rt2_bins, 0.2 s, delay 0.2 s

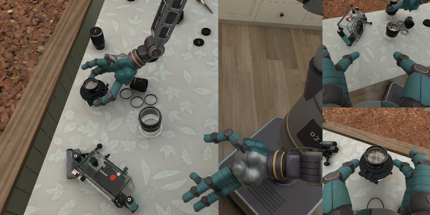R 689 -810 839, 80 -30 -52, -35 -94 0, 122, tips 0 -76 232, 37 125 232, 0 73 234, -37 125 232. L 560 -226 944, 39 -71 -58, -87 -48 0, 125, tips 0 78 232, 37 -164 207, 0 -75 235, -37 -164 207. Camera 877 -60 1803, -32 -42 -85, -79 62 -1

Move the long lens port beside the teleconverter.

0 119 131 135 128 129 134 58 128 128 128 128 136 121 128 127 128 128 136 121 128 128 128 128 128 128 97 128 128 128 128 128 128 128 128 128 128 128 128
